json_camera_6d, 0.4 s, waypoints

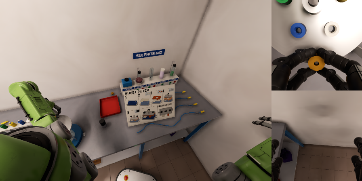R 680 208 450, 53 43 74, 39 65 -65, 126, tips 18 -74 147, 18 74 147, -18 74 147, -18 -74 147. L -548 173 640, 0 71 71, -97 17 -17, 0, tips 19 7 146, 18 -9 146, -18 -7 146, -18 8 146. Base. Camera 1583, 0 -71 -70
{"right": {"position": [0.680, 0.208, 0.450], "rotation": [0.756, -0.630, -0.178, 0.388, 0.649, -0.654], "gripper": 0.126, "thumb": [0.018, -0.074, 0.147], "index": [0.018, 0.074, 0.147], "middle": [-0.018, 0.074, 0.147], "ring": [-0.018, -0.074, 0.147]}, "left": {"position": [-0.548, 0.173, 0.640], "rotation": [0.235, 0.686, -0.689, -0.972, 0.165, -0.168], "gripper": 0.000, "thumb": [0.019, 0.007, 0.146], "index": [0.018, -0.009, 0.146], "middle": [-0.018, -0.007, 0.146], "ring": [-0.018, 0.008, 0.146]}, "base": [0.000, 0.000, 0.000]}

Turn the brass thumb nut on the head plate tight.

{"right": {"position": [0.680, 0.208, 0.449], "rotation": [0.756, -0.630, -0.178, 0.387, 0.650, -0.654], "gripper": 0.126, "thumb": [0.018, -0.074, 0.147], "index": [0.018, 0.074, 0.147], "middle": [-0.018, 0.074, 0.147], "ring": [-0.018, -0.074, 0.147]}, "left": {"position": [-0.548, 0.174, 0.640], "rotation": [-0.667, 0.526, -0.528, -0.745, -0.469, 0.474], "gripper": 0.001, "thumb": [0.018, 0.009, 0.146], "index": [0.018, -0.008, 0.146], "middle": [-0.018, -0.007, 0.146], "ring": [-0.018, 0.008, 0.146]}, "base": [0.000, 0.000, 0.000]}
